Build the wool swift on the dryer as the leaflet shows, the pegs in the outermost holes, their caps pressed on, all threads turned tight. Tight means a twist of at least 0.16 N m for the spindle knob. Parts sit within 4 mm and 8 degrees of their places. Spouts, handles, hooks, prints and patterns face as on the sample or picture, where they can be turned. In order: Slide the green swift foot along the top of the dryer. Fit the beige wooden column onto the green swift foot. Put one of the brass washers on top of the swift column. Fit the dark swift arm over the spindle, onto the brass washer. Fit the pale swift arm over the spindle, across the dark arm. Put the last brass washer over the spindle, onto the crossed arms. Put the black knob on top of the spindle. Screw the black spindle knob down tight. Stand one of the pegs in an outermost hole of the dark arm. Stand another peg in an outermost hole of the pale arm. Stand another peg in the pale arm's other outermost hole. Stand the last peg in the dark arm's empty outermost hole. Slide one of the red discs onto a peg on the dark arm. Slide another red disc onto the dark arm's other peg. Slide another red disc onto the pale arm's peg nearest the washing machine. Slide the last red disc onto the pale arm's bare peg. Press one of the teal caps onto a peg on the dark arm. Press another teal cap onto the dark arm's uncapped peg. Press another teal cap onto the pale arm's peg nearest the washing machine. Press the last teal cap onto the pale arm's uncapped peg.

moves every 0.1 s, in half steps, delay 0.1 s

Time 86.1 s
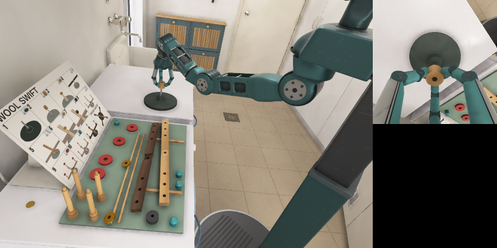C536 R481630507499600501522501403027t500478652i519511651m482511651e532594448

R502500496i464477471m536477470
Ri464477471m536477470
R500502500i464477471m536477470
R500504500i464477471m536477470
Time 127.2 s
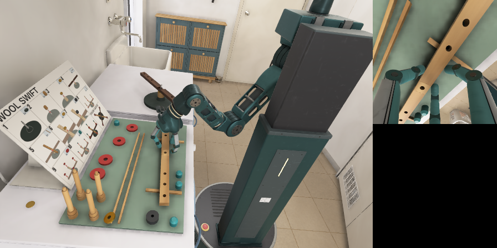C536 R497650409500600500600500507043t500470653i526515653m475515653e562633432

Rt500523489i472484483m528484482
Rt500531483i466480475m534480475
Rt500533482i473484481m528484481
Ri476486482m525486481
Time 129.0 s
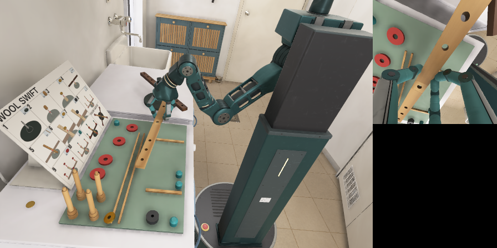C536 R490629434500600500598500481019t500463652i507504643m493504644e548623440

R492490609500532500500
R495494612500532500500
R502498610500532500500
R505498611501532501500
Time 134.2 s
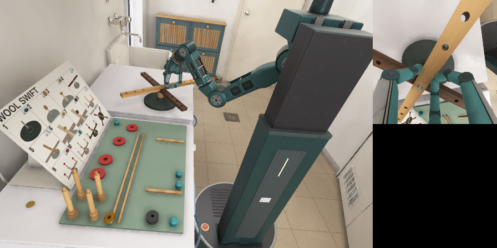C536 R492635509488599499557506418019t500463652i507504643m493504644e553625478

hold
hold
R501508499
R501516499t500536484i486492490m515491488
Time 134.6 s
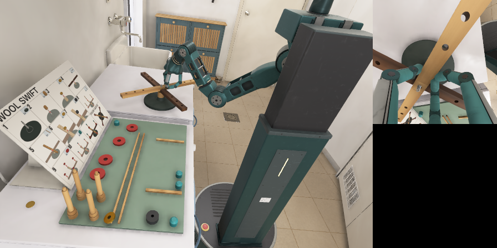C536 R492636509488599499557506418019t500463652i507504643m493504644e553625478

R501514499t500530488i492496495m509495493
R504504502t500524492i499499500m502499499
R511502506t500519495i505503503m496502502
R517504512t500513497
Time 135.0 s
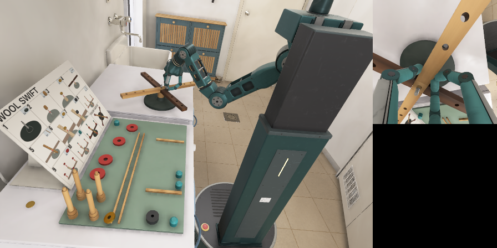C536 R492638509487599499557506418019t500463652i508504644m492504644e554627477

R524504516t500504499i501500500m499500500
R528504518500500497500t500498500i497498498m503499499
R521504513t500498500i497498498m502499498
R511502509t500498500i499500499
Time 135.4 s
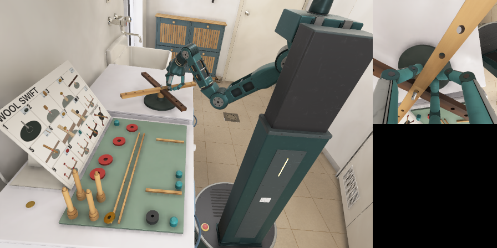C536 R496638512488599499557506418024t500462653i510506645m490506645e556628478

Rt500498500i501501500m499501500
Rt500495499i508505502m492505502
Rt500491500i520512506m480511506
Rt500494500i521512507m479512507
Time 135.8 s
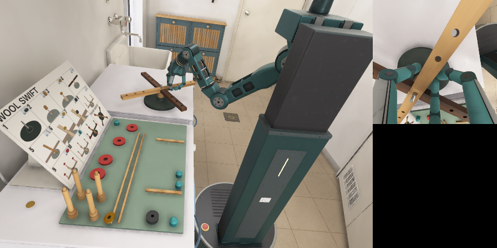C536 R496639512488599499557506418032t500457652i513508645m487508646e557628479

Rt500499500i517510505m483510505
R500496500t500503500
R500472500t500504500i505503501m495503501
R499446496t500502500i499500501m501499501
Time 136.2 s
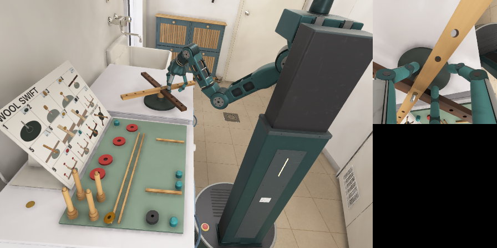C536 R496638512488599499557506418064t500455652i533519652m467519652e556628479

R492436471499502499500t500505500i497498501m503498501
R483446441496502496500t500505500
R470464416493502496500t500505500m502499500
R462482404492504494500t500505500
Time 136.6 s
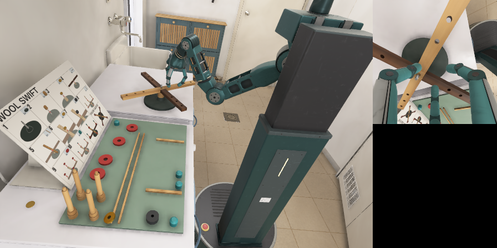C536 R494627505490599497557503418057t500460653i531518653m469518653e550622478

R455494400493504493500t500503500i496498499m504498499
R452496399495504494500t500508498i489494497m511494497
R452498399496504493500t500501500i501500500m499500500
R454502401497504494500
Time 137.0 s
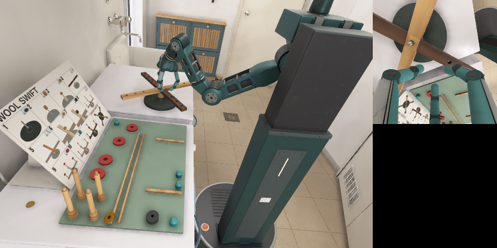C536 R485625484494600493554497416043t500467652i525514651m475514651e542617468

R458510400499502496500t500498501
R465520398499502496500
R478534400502504496500
R487546408
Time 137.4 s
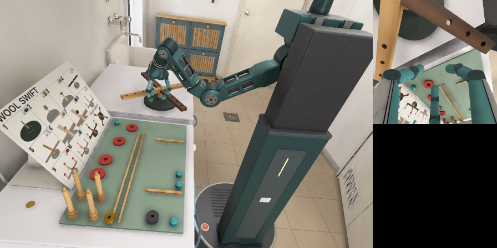C536 R477628463498600492552494415053t500465652i530517652m470517653e538612455

R495548422503502497500
R500540442
R501524469
hold
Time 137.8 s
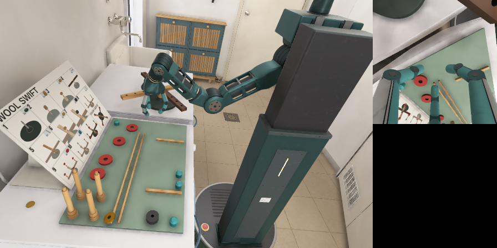C536 R476637449499600494551495414053t500465652i530517652m470517653e540614445

hold
hold
hold
hold
B496500500
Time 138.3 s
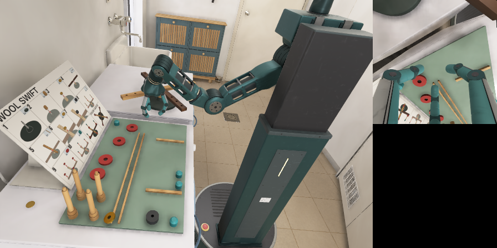C536 R476637449499600494551495414053t500465652i530517652m470517653e540615445

B487500499
B476500498
B466500498
B456500497
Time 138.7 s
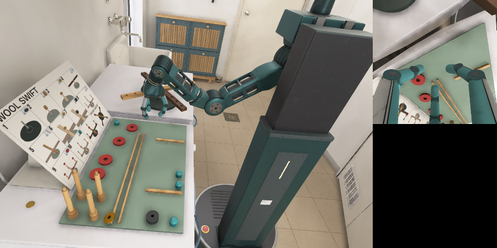C536 R476637445499600493551495414053t500465652i530517652m470517653e540615440

B448500496
R500500497 B441500495
B436500495
B431500495
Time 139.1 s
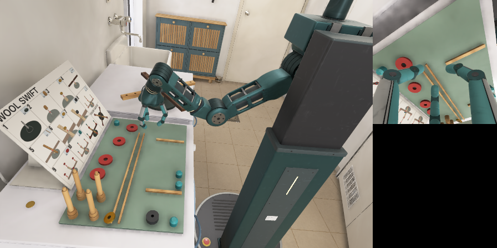C536 R477637426499600494550495413053t500465652i530517652m470517653e541615421

B428500495
B427500494
B428500494
B430501494
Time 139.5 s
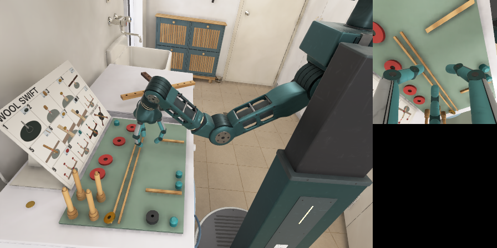C536 R477637398499600494549495413053t500465652i530517652m470517653e541615393

B434500495
B439500496
B446500497
B454500496
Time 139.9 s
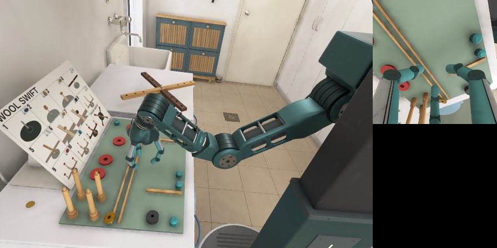C536 R477637372499600494548495412053t500465652i530517652m470517653e541615366

B463500497
B472500498
B483500498
hold
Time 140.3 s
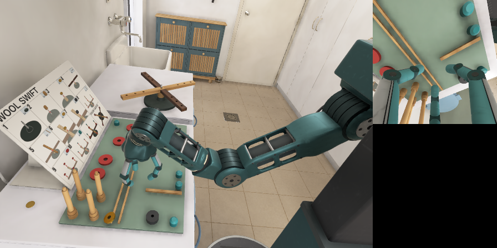C536 R477637357499600494547495412053t500465652i530517652m470517653e541615351

hold
hold
hold
hold
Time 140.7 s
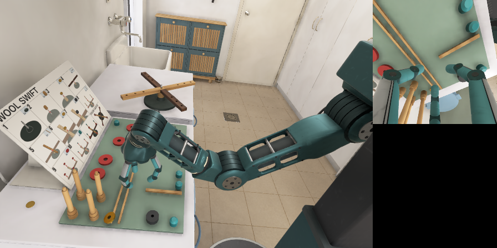C536 R477637356499600494546495412053t500465652i530517652m470517653e541615349

R502498493
R505488470501500499500
R507478444504500499500
R488484418507500499500
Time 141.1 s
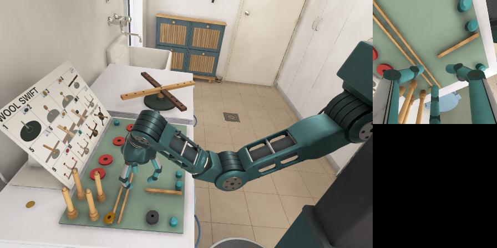C536 R478636354499600494546495412053t500465652i530517652m470517653e541614348

R463500405508498500500
R443516416507498499500
R438524437
R449524460501500501500
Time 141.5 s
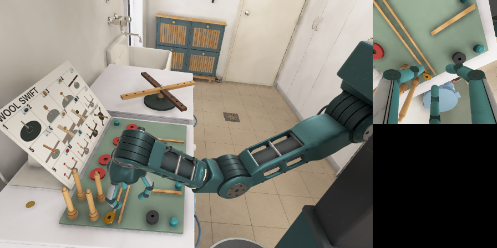C536 R472636337500600500547500412053t500465652i530517652m470517653e538606337

R463520475
R479510487
R492502494499498501500
hold
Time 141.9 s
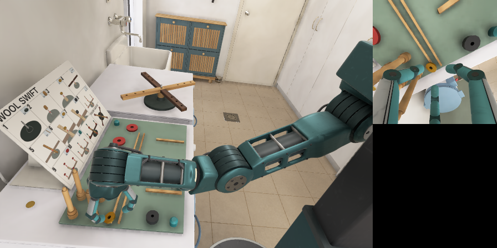C536 R464640331500600501547500412053t500465652i530517652m470517653e534596333

hold
hold
hold
R503530503500502500500
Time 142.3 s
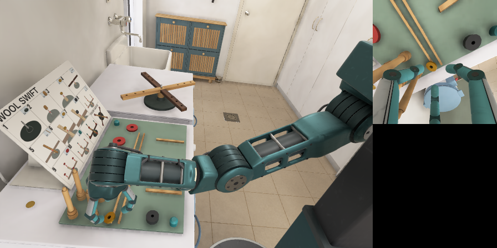C536 R463640331500600500548500412053t500465652i530517652m470517653e534596333

R504558504500504500500t500503500i498499500m503498500
R504566504t500505500i496498500m505497500
R500546500500502500500t500505500
R500526500t500505500i496498500m505497500
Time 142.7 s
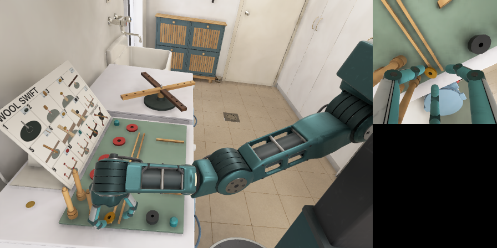C536 R464649331500600500547500411048t500468652i529517652m472516653e535599334

Ri496498500
Rt500503499i496498499m504498499
Rt500507498i492495497m508495497
Rt500508497i492495497m509495496
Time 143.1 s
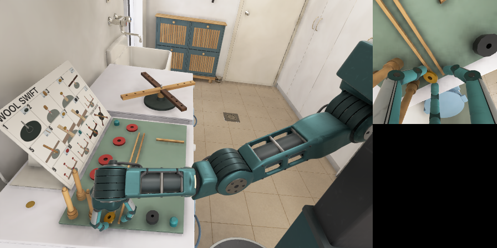C536 R464652331500600500546500411039t500472653i524514652m476514653e535599334

Rt500504498i498499499m504498498
Rt500505498i499499500m505497498
Rm506496498
Rt500506498i498499499m507496497
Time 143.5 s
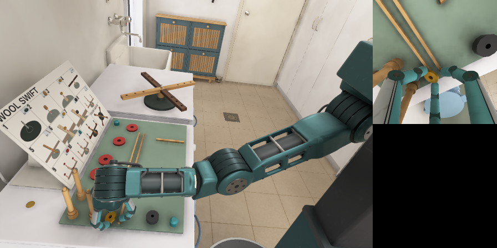C536 R464652331500600500546500411033t500473652i520511650m478513652e535599334

R500496500m507495497
R500490500m506496497
R501482501t500504499i500500501m504497499
R507476507t500502500i501501501m501498500
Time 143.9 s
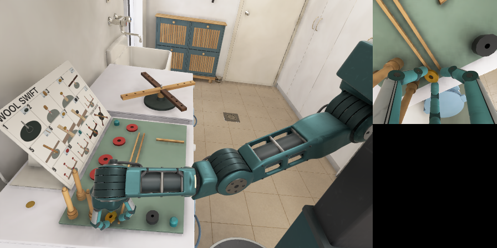C536 R464651331500600500546500411030t500475651i519511650m479512651e535599334

R519478518t500500501i501500501m500500501
R530484526t500496502i504502502m495503502
R543494534
R532498525
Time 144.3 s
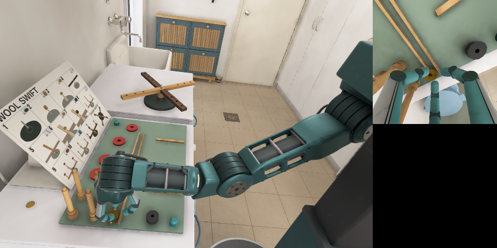C536 R467647334500600500546500411029t500476652i520511651m481511651e537605335

hold
hold
R489500494t500501500
R478500488
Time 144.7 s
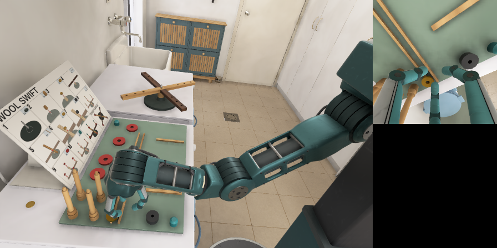C536 R471647337500600500546500411035t500474652i522513652m477513652e540610337

R467500482
R463502478
R468506481
R478510488
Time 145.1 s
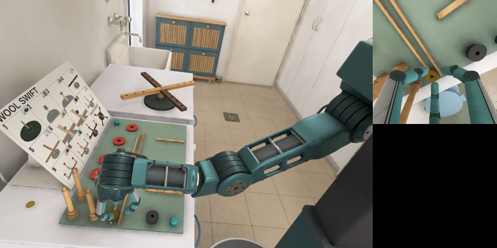C536 R465647334501600500546500411035t500475652i522513652m477513652e536601335

R490514495
R496512498
R500510500
R500506500
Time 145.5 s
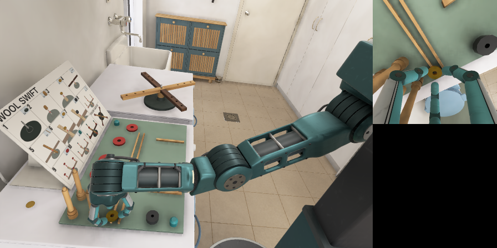C536 R462649332500600500546500411035t500475652i522513652m477513652e534596334

hold
hold
Rt500503500i498499500m502499500
Rt500505500i496498500m504498500
Rt500505500
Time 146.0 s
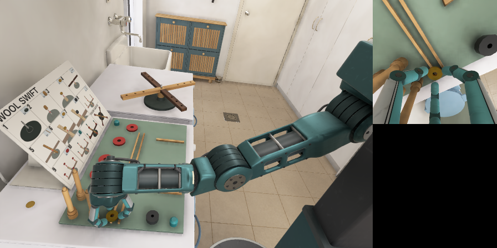C536 R462650332500600500546500411034t500475652i522513652m478513652e534597334

Rt500505500i496498500m504498500
Rt500505500i496498500m504498500
Rt500500499i499500500m504498500
Rt500499500m504498500
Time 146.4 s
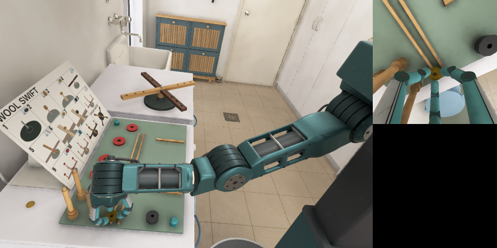C536 R462650332500600500546500411024t500481653i518511653m482510652e534597334

Rm504498500
Rm505497500
Rm505497500
Rm505497500
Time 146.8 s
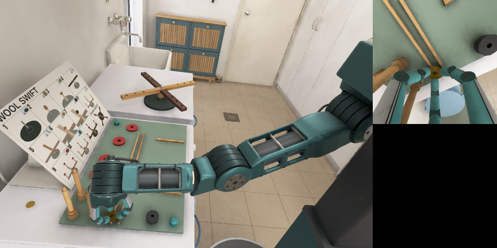C536 R462650332500600500546500411022t500480653i519511653m486508653e534597334

Rm506497499
Rm506496499
Rm506496499
Rt500503499i497498499m504498498
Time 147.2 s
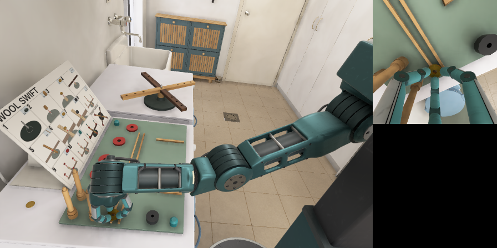C536 R462650332500600500546500411018t500480653i518511653m490505653e534597334

Rt500507497i492495496m507496495
Rt500511495i487492493m512493491
Rt500512495i486492493m513493491
hold
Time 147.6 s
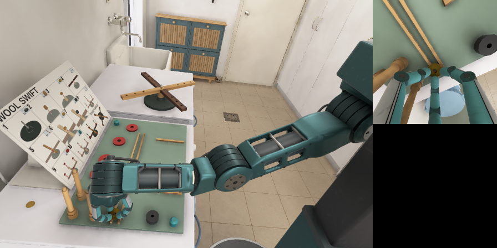C536 R462650332500600500546500411017t500481652i518511652m492505652e534597334

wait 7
R500482500
R503462506
R509442530500502500500t500510496i488493494m511494493
R522440562499504499500t500508496i490494495m509495494
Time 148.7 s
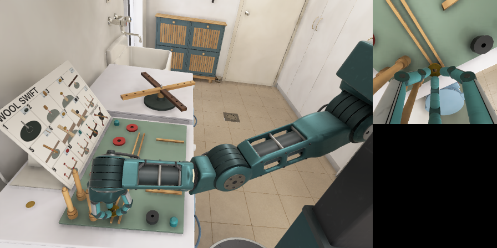C536 R462645333500600500546500411017t500481653i518511652m492505652e534596334

R534442583499506499500
R547452591497506497500t500509496i488493495m510494494
R554462595497506497500t500510496i487492494m512493493
R555470597496506498500t500512495i486492493m513493492
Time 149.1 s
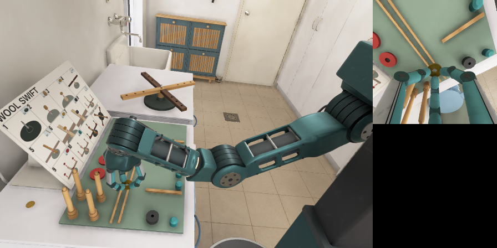C536 R470634350501600499542498409017t500481652i518511653m492505652e535604342

R549480602496506498500
R542488606497506497500
R538494610499506499500t500510496i488493494m511494493
R535498610499506499500t500508497i490494495m509495495
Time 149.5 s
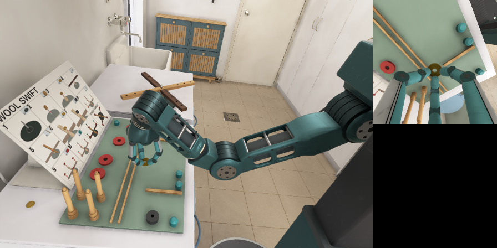C536 R480630371502600496539496408017t500481653i518511653m492505652e538611355

R535498610500506500500
R533498609500506500500
R529498610500506500500
R522498611501506499500
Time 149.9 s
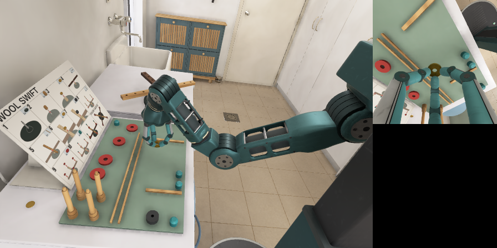C536 R487630393501600495535495406017t500481653i518511653m492505652e541614368

R513496614503506500500
R505496611
R503496596501504501500
R502496572t500509496i488493494m510494494
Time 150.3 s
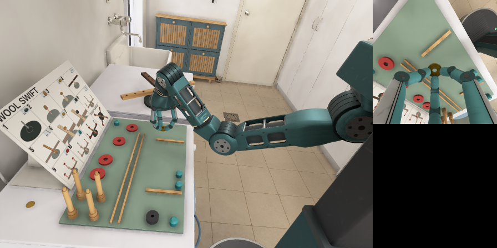C536 R489630416501600496531495405017t500481653i518511653m492505652e543612381

R503498538t500510495i487493493m512493492
R501498513t500508496i490494495m509495494
hold
hold
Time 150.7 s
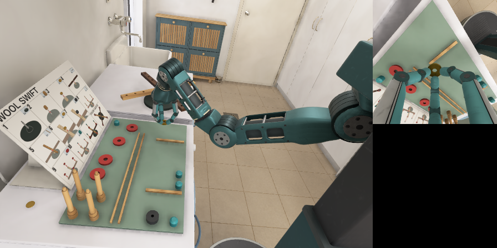C536 R490629423501600496531496405017t500481652i518511653m492505652e544609386

R500500500501500501500
R500500500
B507500502
B518500506
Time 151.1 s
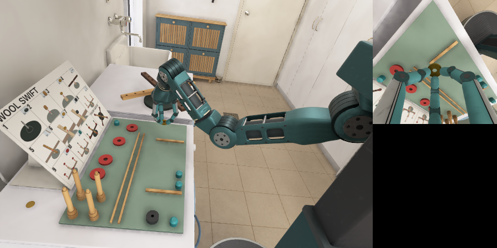C536 R490629423500600497531497405017t500481652i518511653m492505652e544609386

B532500511
B544501515
B554501518
B561501520
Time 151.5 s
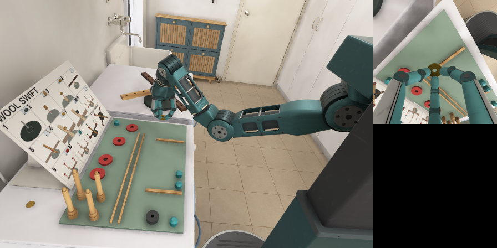C536 R487629433500600497534497406017t500481652i518511653m492505652e543609396

B566501520
B567501522
R500500500 B565501521
B561501520
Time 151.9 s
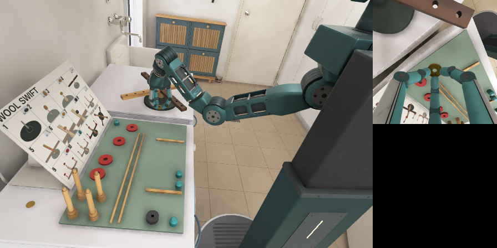C536 R481629453501600497539497408017t500481652i518511653m492505652e539609418

B554501517
B544501514
B531501510
R502498496 B518500505
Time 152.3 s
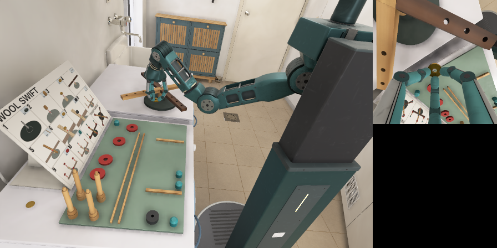C536 R476629468501600496543496410017t500481652i518511653m492505652e535609437

hold
hold
hold
hold
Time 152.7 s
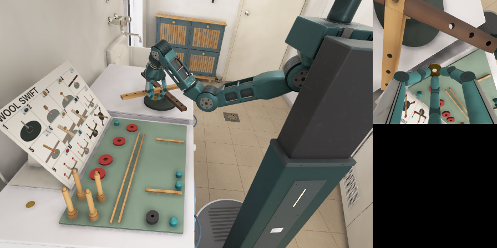C536 R475629469501600497544497410017t500481652i518511653m492505652e534609441

hold
R501482527
R500464552501502501500
R503464582503504500500
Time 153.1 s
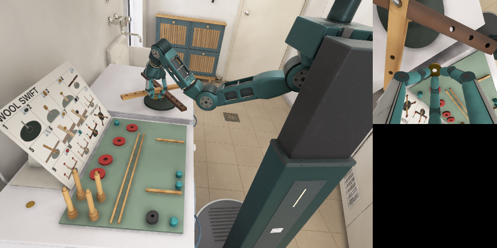C536 R475627473501600497544497410017t500481652i518511653m492505652e534609441

R508480602503504500500
R513492614504504502500
R516498611504506502500
R518504593
